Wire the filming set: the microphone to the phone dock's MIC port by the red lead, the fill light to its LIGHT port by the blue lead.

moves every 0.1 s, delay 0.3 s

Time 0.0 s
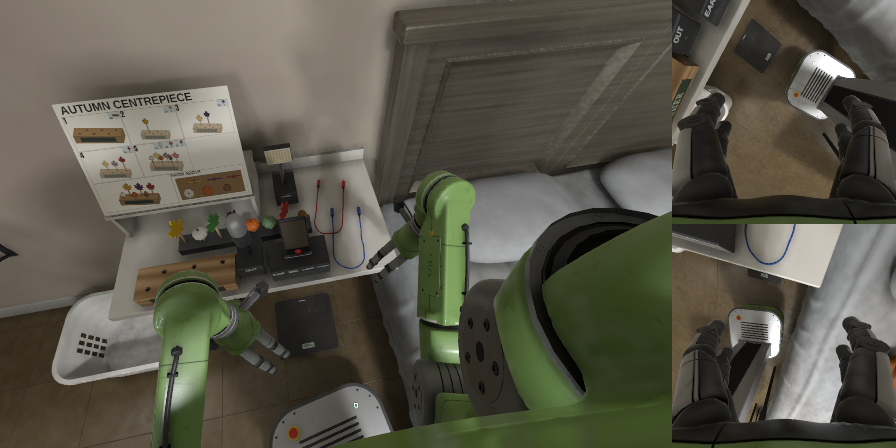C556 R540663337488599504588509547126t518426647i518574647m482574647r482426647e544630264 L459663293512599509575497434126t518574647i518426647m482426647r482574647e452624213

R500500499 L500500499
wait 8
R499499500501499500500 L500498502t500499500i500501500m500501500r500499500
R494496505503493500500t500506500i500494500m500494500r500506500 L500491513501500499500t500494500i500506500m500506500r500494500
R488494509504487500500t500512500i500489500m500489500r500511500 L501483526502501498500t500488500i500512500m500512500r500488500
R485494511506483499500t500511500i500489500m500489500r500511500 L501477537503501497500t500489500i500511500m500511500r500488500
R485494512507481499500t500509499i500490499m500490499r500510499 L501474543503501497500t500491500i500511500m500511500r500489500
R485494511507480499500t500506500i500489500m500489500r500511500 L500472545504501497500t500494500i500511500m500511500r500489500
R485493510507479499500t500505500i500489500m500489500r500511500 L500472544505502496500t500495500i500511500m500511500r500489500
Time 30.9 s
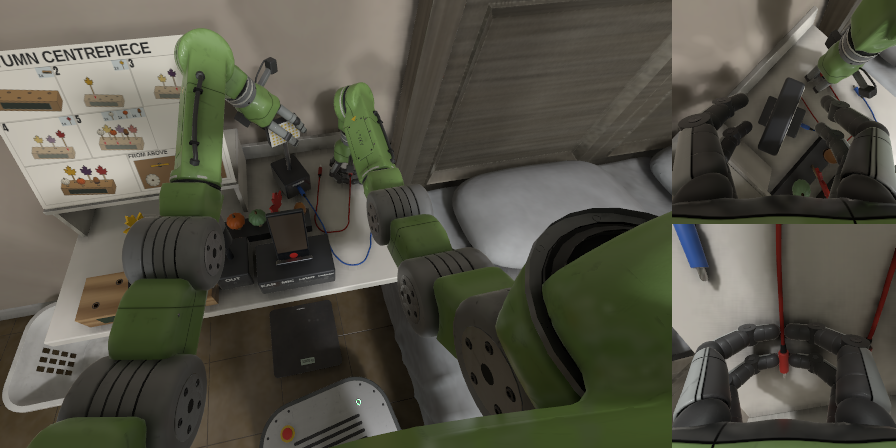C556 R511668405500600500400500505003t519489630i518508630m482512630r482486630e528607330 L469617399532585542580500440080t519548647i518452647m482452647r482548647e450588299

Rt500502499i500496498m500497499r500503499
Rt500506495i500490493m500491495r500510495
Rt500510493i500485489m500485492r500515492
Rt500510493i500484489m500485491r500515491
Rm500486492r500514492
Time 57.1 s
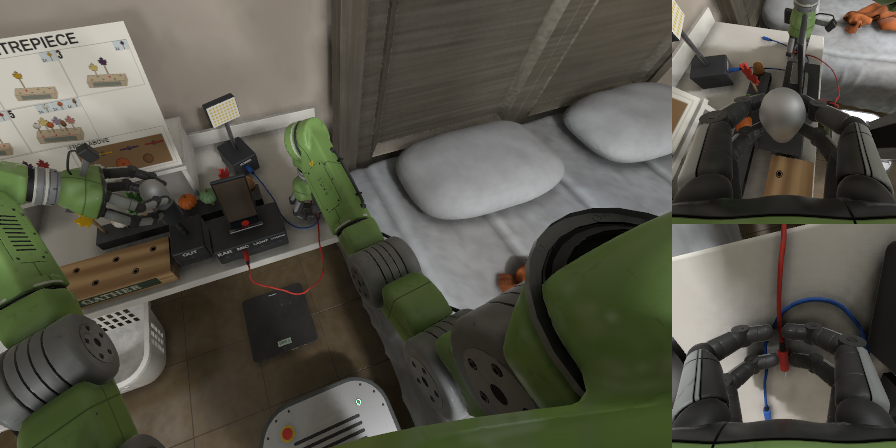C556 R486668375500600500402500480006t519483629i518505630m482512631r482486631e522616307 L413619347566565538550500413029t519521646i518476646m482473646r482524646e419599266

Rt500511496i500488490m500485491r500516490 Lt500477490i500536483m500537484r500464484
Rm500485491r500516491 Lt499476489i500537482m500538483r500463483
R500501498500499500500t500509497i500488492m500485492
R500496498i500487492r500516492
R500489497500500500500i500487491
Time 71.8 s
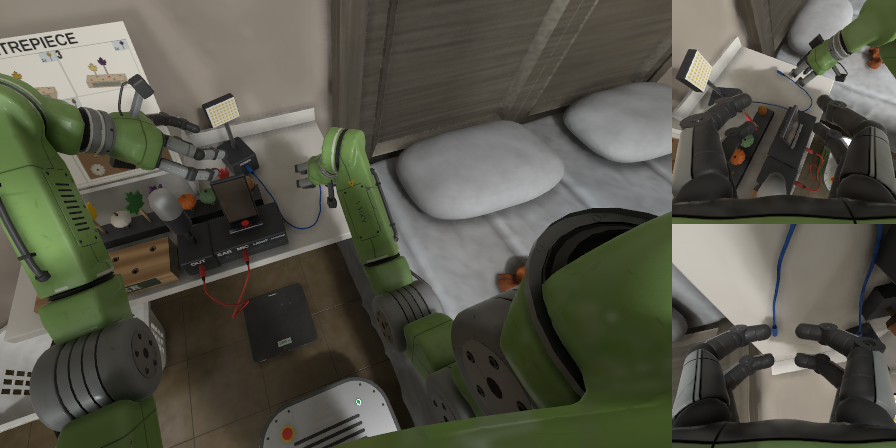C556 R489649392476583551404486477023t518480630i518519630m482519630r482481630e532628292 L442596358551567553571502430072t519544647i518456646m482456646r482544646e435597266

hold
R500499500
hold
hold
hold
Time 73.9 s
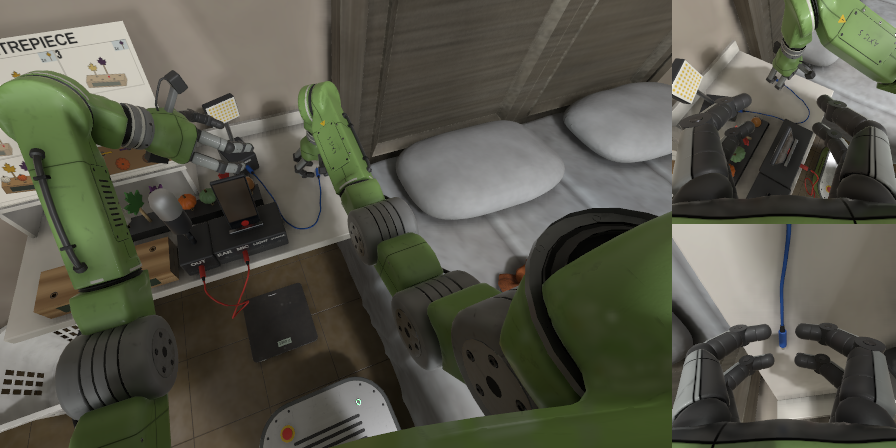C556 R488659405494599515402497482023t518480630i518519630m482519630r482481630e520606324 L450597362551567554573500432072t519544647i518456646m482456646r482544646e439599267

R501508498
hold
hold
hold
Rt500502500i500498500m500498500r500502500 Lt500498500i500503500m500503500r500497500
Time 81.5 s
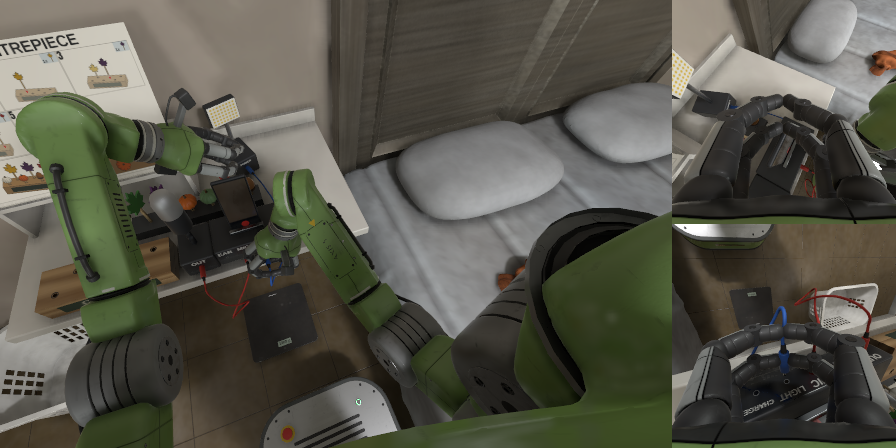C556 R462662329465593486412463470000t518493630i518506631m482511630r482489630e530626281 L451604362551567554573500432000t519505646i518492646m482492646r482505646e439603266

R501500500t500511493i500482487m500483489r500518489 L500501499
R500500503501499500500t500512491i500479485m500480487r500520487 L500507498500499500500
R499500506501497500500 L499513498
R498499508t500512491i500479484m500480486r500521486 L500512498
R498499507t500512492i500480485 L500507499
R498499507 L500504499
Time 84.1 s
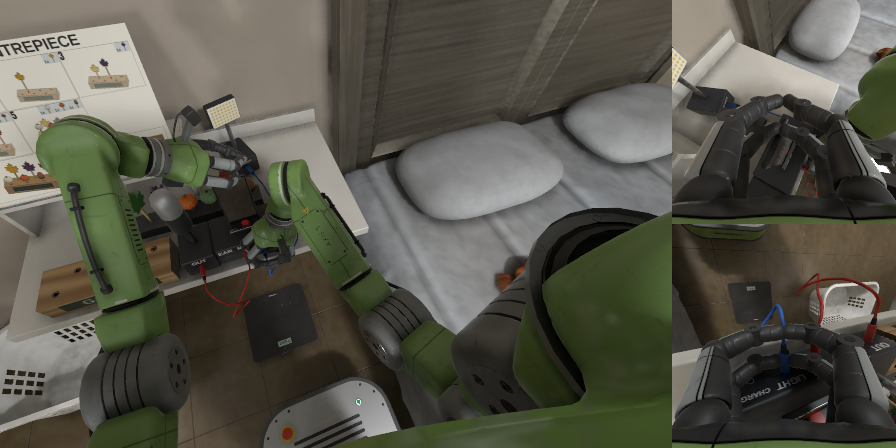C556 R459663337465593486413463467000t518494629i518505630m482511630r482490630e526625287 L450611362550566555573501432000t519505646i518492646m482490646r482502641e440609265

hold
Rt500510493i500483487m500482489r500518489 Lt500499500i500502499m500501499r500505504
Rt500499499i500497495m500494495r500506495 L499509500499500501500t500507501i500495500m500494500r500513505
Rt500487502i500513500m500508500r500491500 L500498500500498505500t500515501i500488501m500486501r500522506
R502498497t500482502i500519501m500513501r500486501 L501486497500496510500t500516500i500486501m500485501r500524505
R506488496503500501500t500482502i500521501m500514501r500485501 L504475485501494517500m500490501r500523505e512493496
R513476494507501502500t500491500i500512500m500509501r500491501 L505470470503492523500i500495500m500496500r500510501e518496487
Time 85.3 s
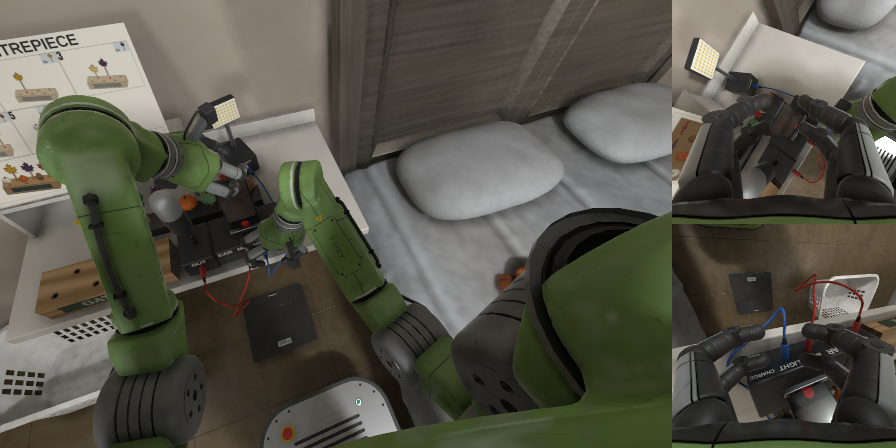C556 R465652332462592497414464465035t518474630i518525630m482525631r482475631e531625280 L451601349515577563576531443029t519522646i518478647m482476647r482526647e447608258

R516478482508502502500 L499501494499499503500m500501500
R508489491e510494489 Lm500501500e501505509
R503496497
Lm500501500r500499500
hold
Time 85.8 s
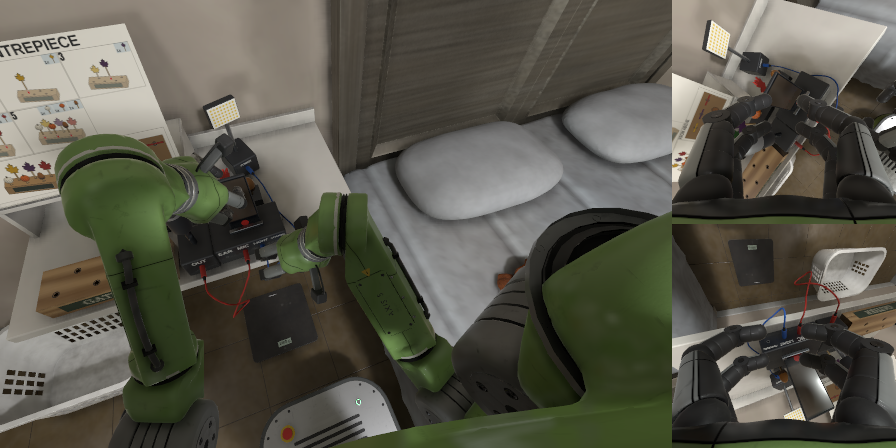C556 R477636321456587521414466461033t518476630i518525630m482525631r482475631e546626262 L451600338497577564573546449027t519521646i518479647m482477647r482522647e452612249

hold
hold
R500501499
R499501499 L500500499
hold
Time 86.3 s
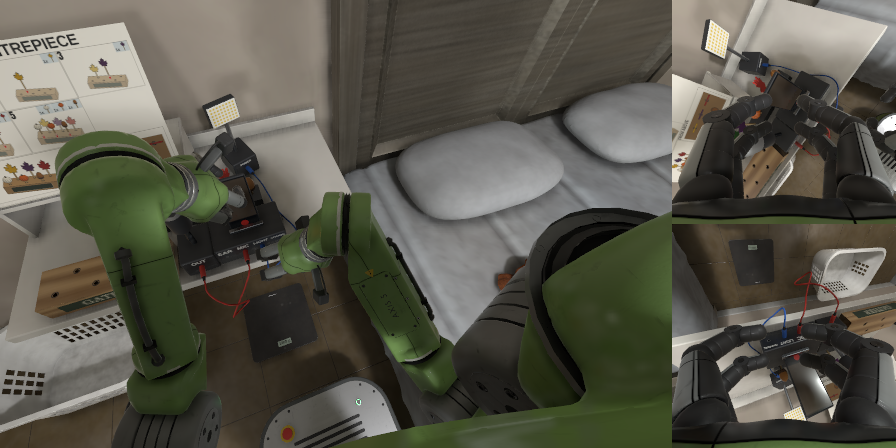C556 R477635320456587521414466461033t518476630i518525630m482525631r482475631e547624261 L451600338497577564573545449027t519521646i518479647m482478647r482521647e452613251

hold
hold
hold
hold
hold
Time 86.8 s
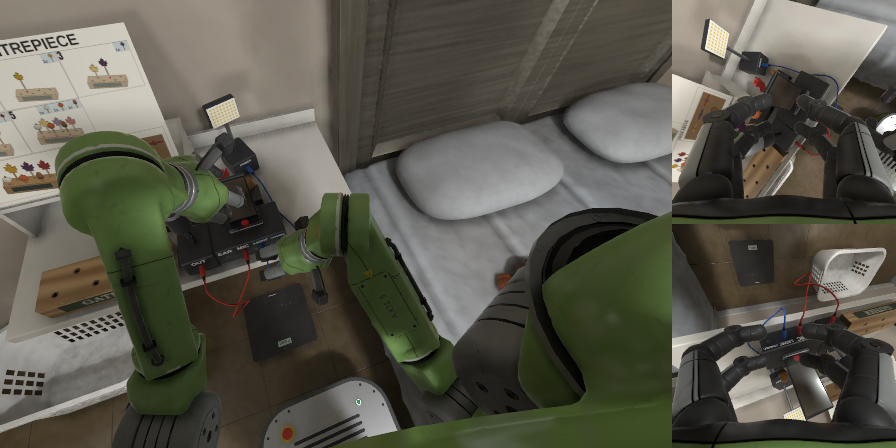C556 R477635320456587521414466461033t518476630i518525630m482525631r482475631e547625261 L451600338497577564573545449027t519521646i518479647m482478647r482521647e452613251

hold
hold
hold
hold
hold
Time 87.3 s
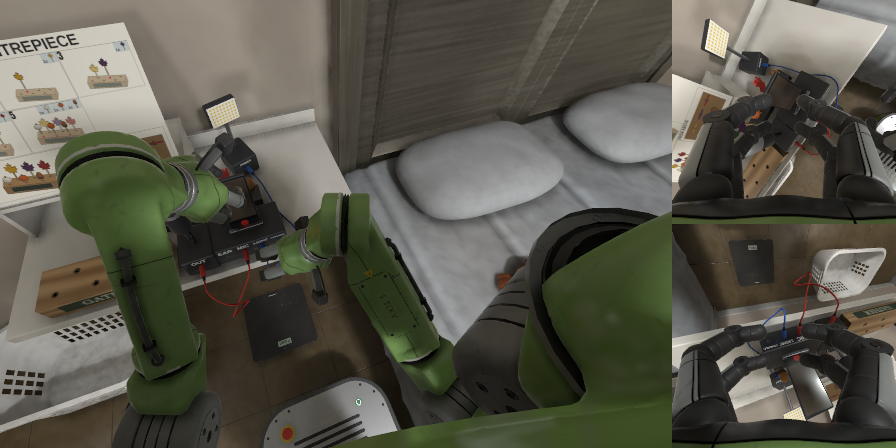C556 R477635320456587521414466461033t518476630i518525630m482525631r482475631e547625261 L451600338497577564573545449027t519521646i518479647m482478647r482521647e452613251

done
